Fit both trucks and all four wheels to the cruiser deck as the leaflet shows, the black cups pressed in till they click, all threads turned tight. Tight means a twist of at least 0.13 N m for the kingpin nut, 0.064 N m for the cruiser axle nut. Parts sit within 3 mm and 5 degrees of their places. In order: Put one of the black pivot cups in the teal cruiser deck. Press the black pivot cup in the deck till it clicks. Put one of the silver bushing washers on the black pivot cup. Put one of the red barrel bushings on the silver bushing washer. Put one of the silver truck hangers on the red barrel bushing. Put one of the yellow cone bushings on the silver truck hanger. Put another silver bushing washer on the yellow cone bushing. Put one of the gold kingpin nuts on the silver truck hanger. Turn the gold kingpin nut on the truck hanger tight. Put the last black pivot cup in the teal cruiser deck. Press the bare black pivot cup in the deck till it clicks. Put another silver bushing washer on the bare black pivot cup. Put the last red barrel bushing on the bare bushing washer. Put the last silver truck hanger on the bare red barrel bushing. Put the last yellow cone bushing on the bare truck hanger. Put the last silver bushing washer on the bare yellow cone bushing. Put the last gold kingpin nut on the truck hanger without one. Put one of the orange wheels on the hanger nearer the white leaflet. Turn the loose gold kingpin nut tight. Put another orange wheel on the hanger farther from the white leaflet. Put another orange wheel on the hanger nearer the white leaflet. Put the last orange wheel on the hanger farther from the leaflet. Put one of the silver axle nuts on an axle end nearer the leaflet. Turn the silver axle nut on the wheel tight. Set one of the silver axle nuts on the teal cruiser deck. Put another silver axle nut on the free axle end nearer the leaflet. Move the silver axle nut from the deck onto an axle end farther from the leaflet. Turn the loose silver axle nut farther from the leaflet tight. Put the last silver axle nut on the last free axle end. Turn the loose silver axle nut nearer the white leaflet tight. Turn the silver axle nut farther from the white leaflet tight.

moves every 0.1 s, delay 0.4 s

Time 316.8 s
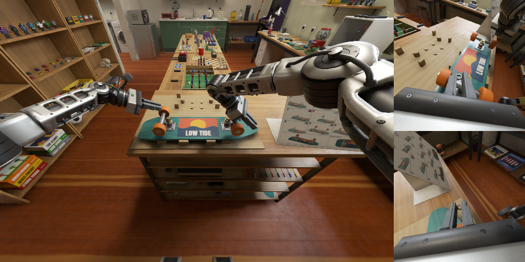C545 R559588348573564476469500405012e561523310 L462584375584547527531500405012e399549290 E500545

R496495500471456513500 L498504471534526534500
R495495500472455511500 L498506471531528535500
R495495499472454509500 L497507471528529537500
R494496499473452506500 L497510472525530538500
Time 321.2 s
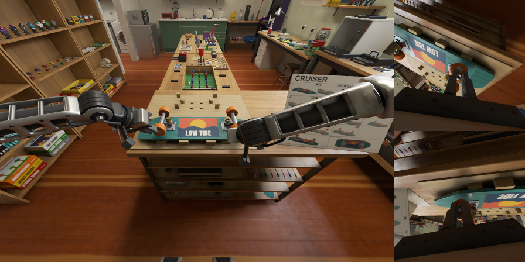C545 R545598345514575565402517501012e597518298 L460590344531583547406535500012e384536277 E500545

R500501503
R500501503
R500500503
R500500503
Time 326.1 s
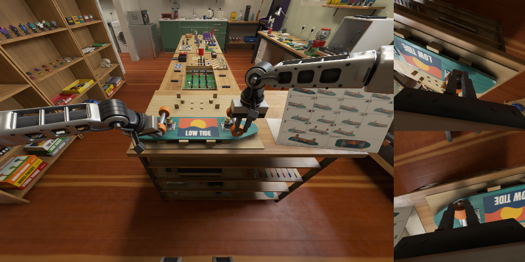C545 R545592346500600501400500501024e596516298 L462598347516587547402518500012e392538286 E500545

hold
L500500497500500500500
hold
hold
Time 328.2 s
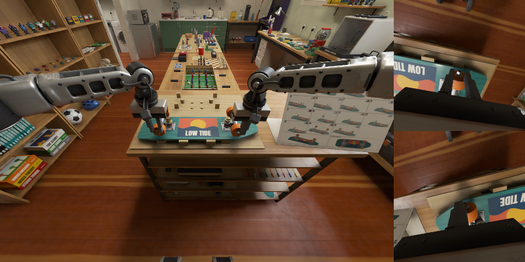C545 R547595345499600500400499502000e597518297 L462592345500600500400500501024e407532299 E500545

R510502500
R513502500
R513502500 L501500500
R507499500e502496498
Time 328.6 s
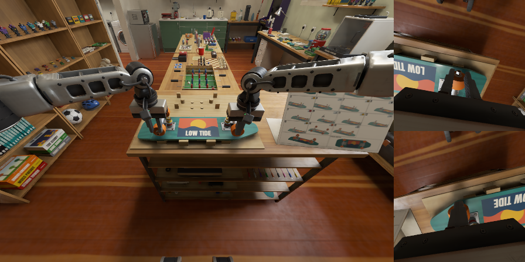C545 R543595345500600500400500502000e594518299 L462592346500600500400500501024e407532299 E500545

R500496500
R490496500
R485499500
R489503500
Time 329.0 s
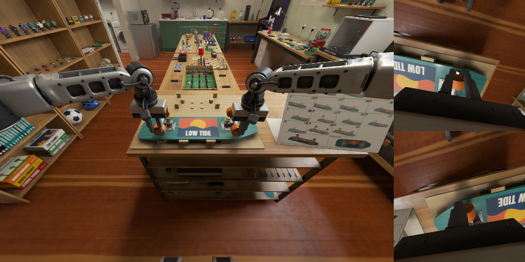C545 R547595345499600500400499502000e597518298 L462592345500600500400500501024e407532299 E500545

R497505500
R505504500
R510502500
R513503500
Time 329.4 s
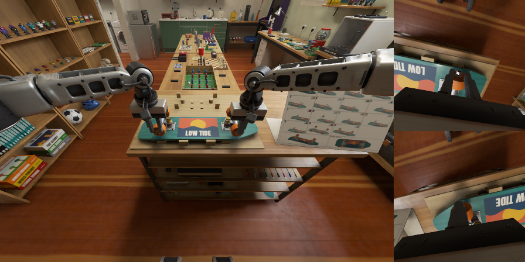C545 R543595345500600500400500502000e594517299 L462592345500600500400500501024e407532299 E500545

R512502500
R509499500
R501496500
R490496500
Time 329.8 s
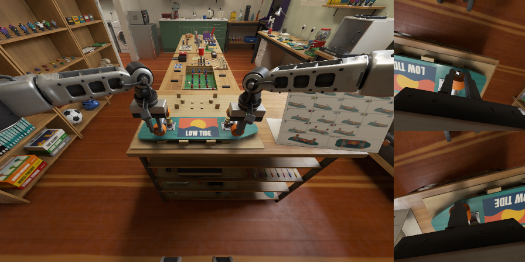C545 R545595345499600501400499502000e596518299 L462592345500600500400500501024e407532299 E500545

R484499500
R489503501
R497505501
R505504500
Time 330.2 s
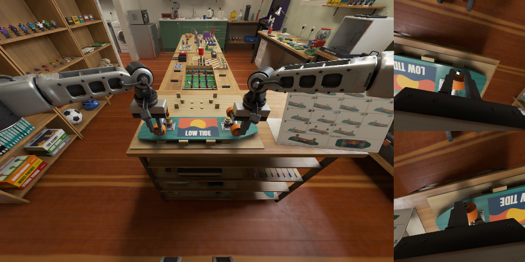C545 R547595345499600500400499502000e597517297 L462592345500600500400500501024e407532299 E500545

R510502500
R513503499
R512502499
R508499499
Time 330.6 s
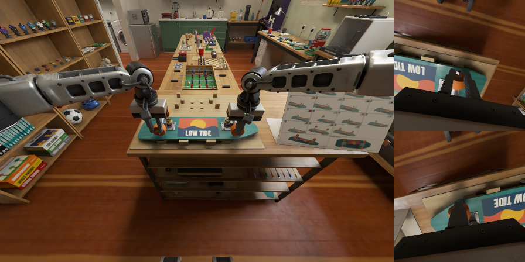C545 R543595345500600500400500502000e594518299 L462592345500600500400500501024e407532299 E500545

R501496500
R491496500
R484499500
R488503500
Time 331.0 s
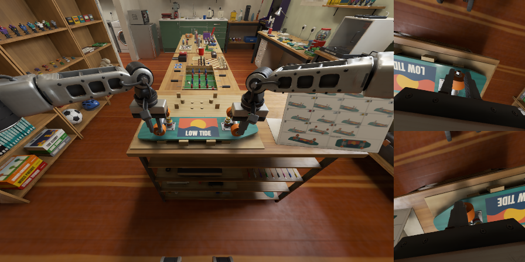C545 R547595345499600501400499502000e597518297 L462592345500600500400500501024e407532299 E500545

R497506500
R505505500e501498499
R510502500
R514503500
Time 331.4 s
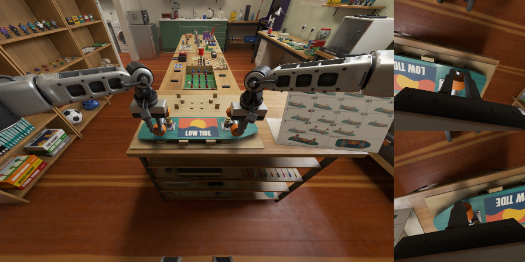C545 R544594345500600500400500502000e595518299 L462592345500600500400500501024e407532299 E500545

R514502500
R509499500
R501495500500500499524
R493491500
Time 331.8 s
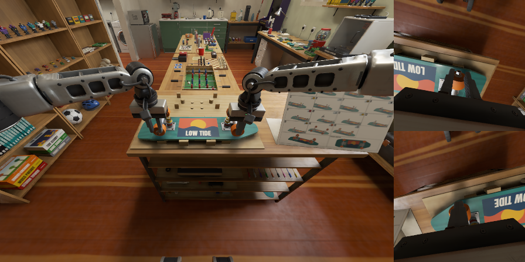C545 R544595345499600501400499502000e595517299 L462592346500600500400500501024e407532299 E500545

R489490500
R493493500
hold
hold
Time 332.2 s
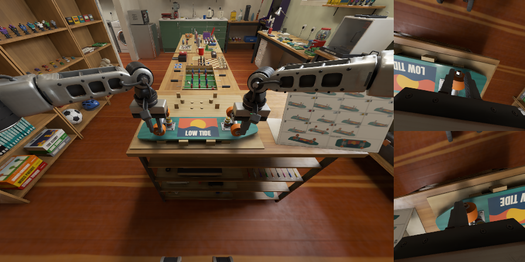C545 R547594345500600500400500502000e597517297 L462592345500600500400500501024e407532299 E500545

hold
hold
hold
R497504500500500500476 L496504502500500500476
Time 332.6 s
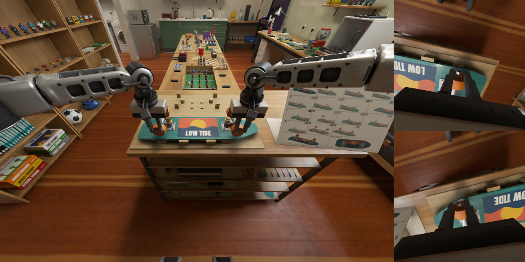C545 R545592345500600500400500502024e595516298 L462592345500600500400500501024e407532299 E500545

R494508500 L493508503
R496508500500499500500 L495508502
R499505501 L499504501
R501504501 L500504500
R501505500 L501506500
R504504500 L504504500
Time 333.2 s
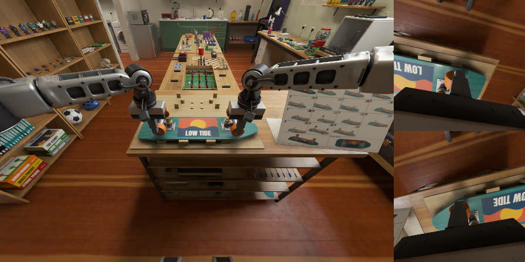C545 R543594345500600500400500501000e594516299 L461594346500600500400500501000e407532299 E500545

R509503500 L509503500
R513503500 L512503500
R513502500 L513503500
R509499500 L508500500
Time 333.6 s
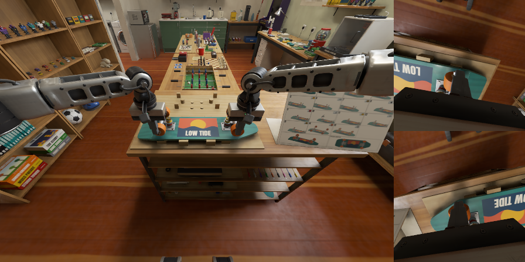C545 R543595346500600501400500501000e594518300 L461595347500600500400500501000e407533299 E500545

R501496500 L501496500
R490496500 L490497500
R484499500 L484499500
R488503500 L489503500
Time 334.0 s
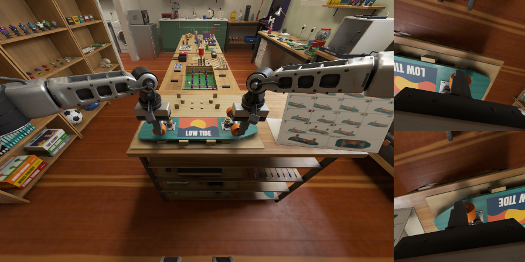C545 R547595345500600501400500501000e597518298 L465595347500600500400500501000e409534300 E500545

R497505500 L497505500
R505504500 L505504500
R510502500 L509503500
R513503500 L512503500
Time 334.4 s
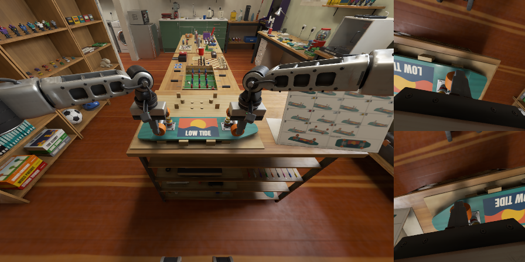C545 R543594345500600501400500501000e595517299 L461595346500600500400500501000e407533299 E500545

R513503500 L512502500
R508499500 L508500500
R502497500 L501496500
R490496500 L492497500
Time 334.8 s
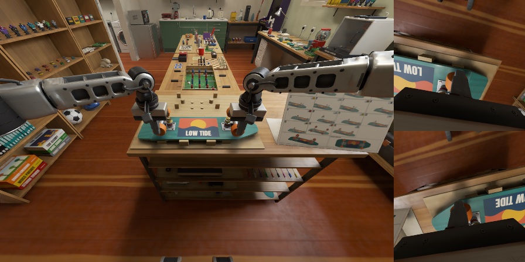C545 R545595346500600501400500501000e596518299 L463595347500600500400500501000e408534300 E500545

R484498500 L485499500
R488503500 L488503500
R497506500e495499503 L497506500
R505505500 L505504500
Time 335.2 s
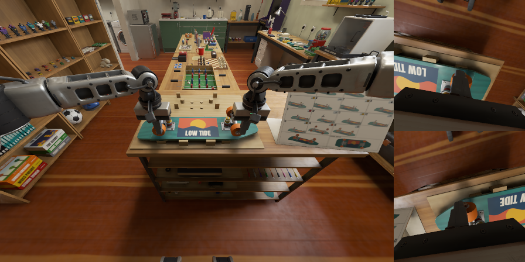C545 R546594345500600501400500501000e596518298 L463594346500600500400500501000e408533300 E500545

R510502500 L510503500
R514503500 L512503500
R514503500 L512502500
R509499500 L508500500
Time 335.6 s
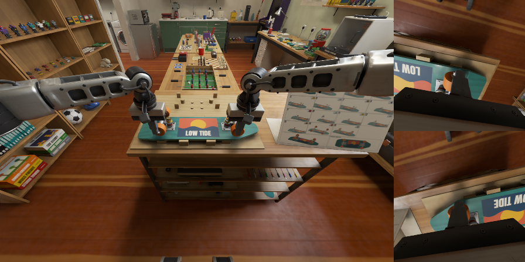C545 R543595345500600501400500501000e594518300 L461595347500600500400500501000e406534299 E500545

R502496500 L501496500
R491496501 L491497500
R484499500 L485499500
R488503500 L489503500
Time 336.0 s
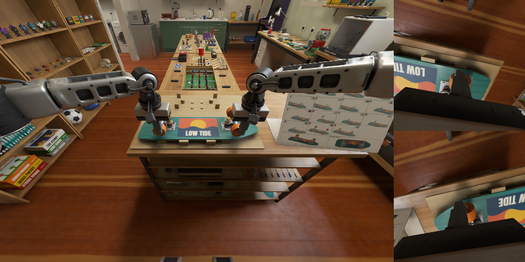C545 R547595345500600501400500501000e597518298 L465595347500600500400500501000e409534300 E500545

R496505501 L497505500
R505504501 L505504500
R510503500 L509503500
R513503500 L512503500
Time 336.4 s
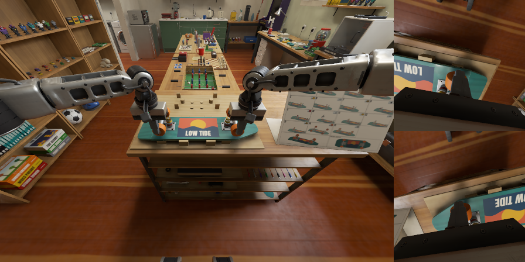C545 R543595345500600500400500501000e595517299 L461595346500600500400500501000e407533299 E500545

R512502500 L512502500
R509500500 L508500500
R501496500 L501496500
R491496500 L492497500
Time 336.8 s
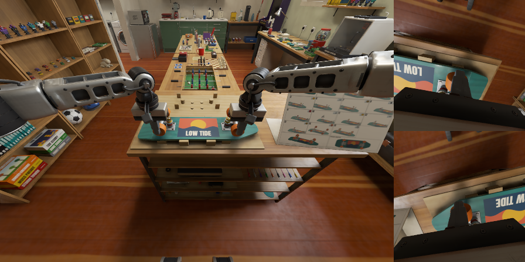C545 R546595346499600501400499501000e596518299 L463595347500600501400500501000e408534300 E500545

R484498500 L485499500
R488503500 L488503500
R497506500 L497506500
R505505500 L505504500
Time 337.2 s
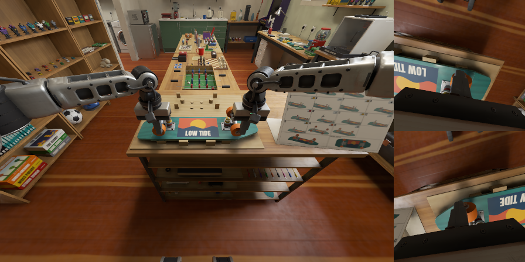C545 R547595345500600501400500501000e597518298 L464594346500600500400500501000e409534300 E500545

R510503500 L510503500
R513503500 L512503500
R512502500499500500500 L512502500
R509500500 L508500500
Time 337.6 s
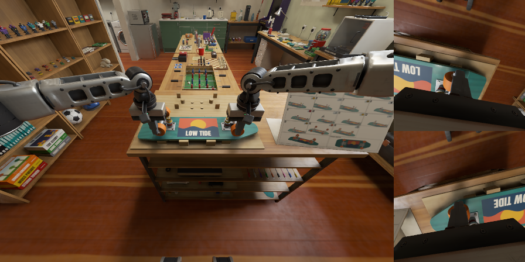C545 R543595346500600501400500501000e594518300 L461595347500600501400500501000e407534299 E500545

R502495500499500500524 L502495500500500500524
R494491500500500500500 L495492500
R489489500e492490503 L490490500
R492493500e494493502 L492493500
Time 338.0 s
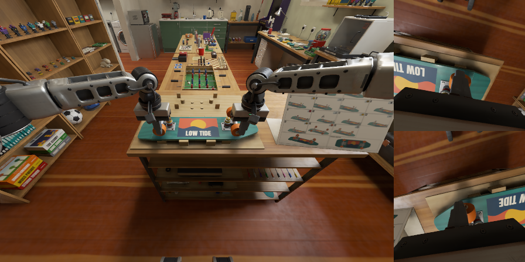C545 R547595345500600500400500501000e597518298 L465595346500600500400500501000e409534300 E500545

Le498495499
hold
hold
hold
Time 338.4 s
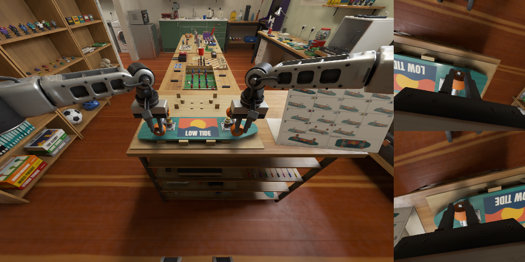C545 R545592345500600500400500501024e595515298 L462592346500600501400500501024e408533299 E500545

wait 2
R497504500500500500476 L497505500500501500476
R495508501 L494508500
R496507501 L495508500
R499504500 L498505500
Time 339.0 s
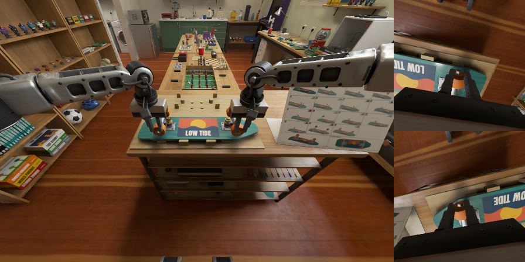C545 R545592345500600500400500501024e595516298 L462592346500600500400500501024e407531299 E500545

R500504500 L500504500
R501506500 L501505500
R505504500 L505504500
R510502500 L510504500
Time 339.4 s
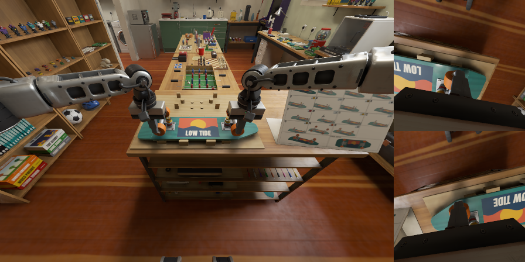C545 R543594346500600500400500501000e594517299 L461594346500600500400500502000e407532299 E500545

R509499500 L512504500
R503495500500500500524 L512503500
R497491501 L508501500
R496490501 L501497499
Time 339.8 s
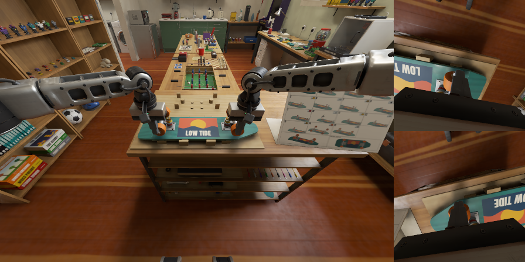C545 R544595346499600501400499501000e595517299 L461595347500600501400500501000e407533299 E500545

R498493500 L491497500
L485498501
R499500500 L489503500
L497506500
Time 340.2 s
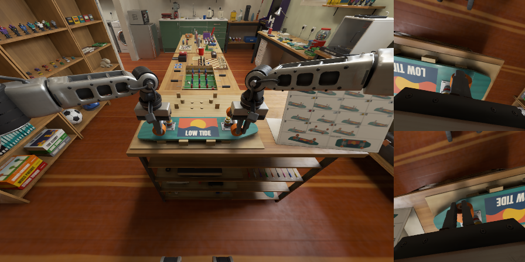C545 R545593346499600500400499501024e596517298 L465595347500600501400500502000e410533301 E500545

L504504500
L509504500
L512504500
L512503499
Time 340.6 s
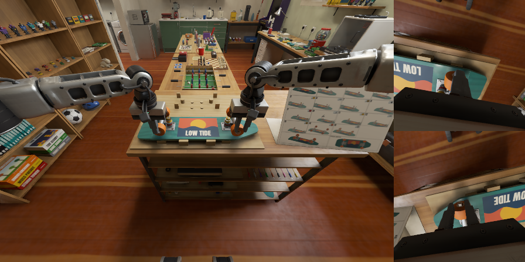C545 R545591346500600500400500501024e596516298 L461595347500600500400500502000e407533299 E500545

L508501499
L501497499
L492497500
L485499501
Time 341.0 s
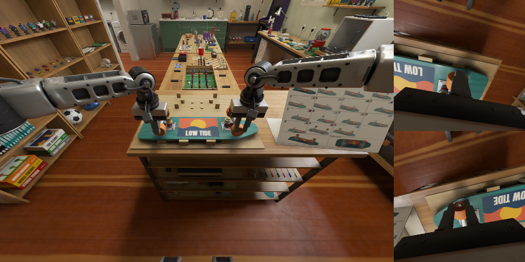C545 R545591346500600501400500501024e596516298 L463595347500600501400500501000e408533300 E500545

L489503500
L497506500
L504504500
L509504500
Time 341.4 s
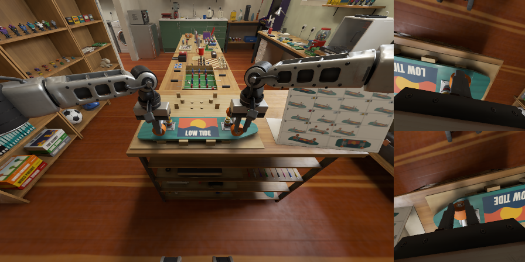C545 R545592346500600500400500501024e595516298 L463594346500600500400500502000e408533300 E500545

L512504500
L512503500
L508501499
L501497499
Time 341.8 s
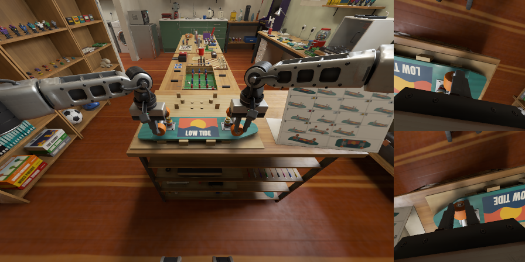C545 R545591346500600501400500501024e595516299 L461595347500600501400500501000e407533299 E500545

L492497500
L485499501
L489503500
L497506500
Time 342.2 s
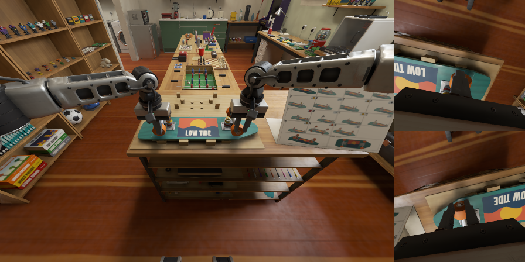C545 R545592346500600500400500501024e595516298 L465595346500600501400500502000e409533300 E500545

L505504500
L509504500
L512504500
L512503499
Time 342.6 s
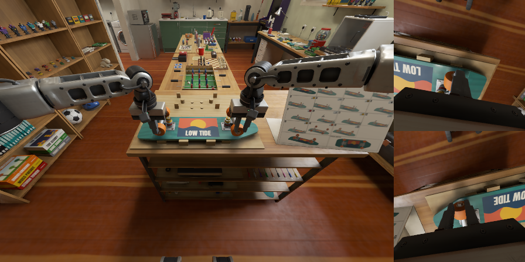C545 R545591346500600500400500501024e596516298 L461595346500600500400500502000e407533299 E500545

L508501499
L501497500
L492497500
L485499500
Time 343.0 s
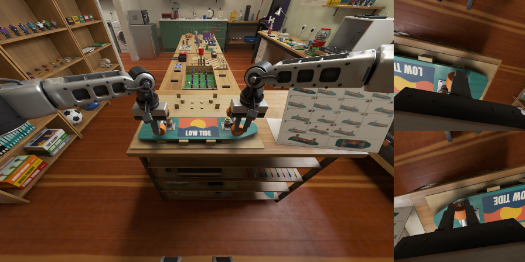C545 R545591346500600501400500501024e596516298 L463595347500600501400500501000e408534300 E500545

L489503500
L497505500
L504504500
L509504500
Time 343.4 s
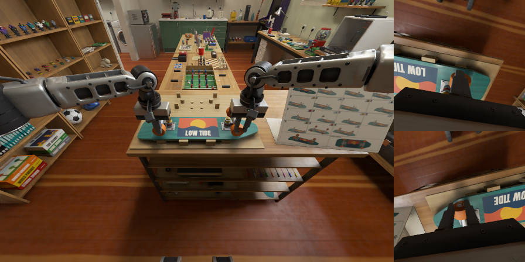C545 R545592346500600500400500501024e595516298 L463594346500600500400500502000e408533300 E500545

L512504500
L512503500
L509501500
L502496499499500500524
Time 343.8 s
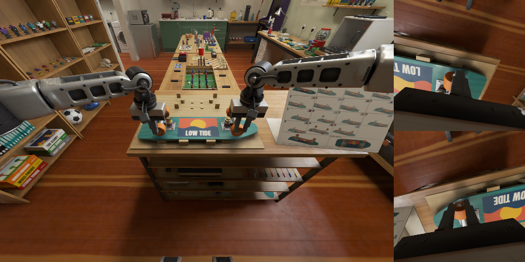C545 R545591346500600501400500501024e595516298 L461595347500600501400500501000e407534299 E500545

L494492500
L490489501
L493493500
hold
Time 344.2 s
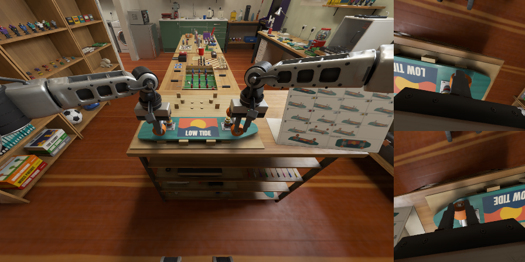C545 R545592346500600500400500501024e595516298 L465595347500600501400500502000e409534300 E500545

hold
hold
hold
R499504500500500487496 L497504500500500500476
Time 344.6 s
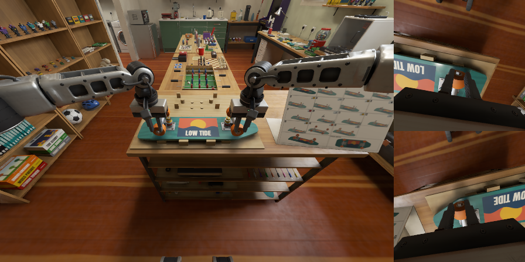C545 R545591346500600500400500501024e596516298 L462592347500600500400500501024e408532299 E500545

R499507500499500474500 L495507500
R497507501500500469500 L495507500
R498506501500500472500 L498505500
R501507500500500483500 L500505500
R503508500500500494500 L501506500
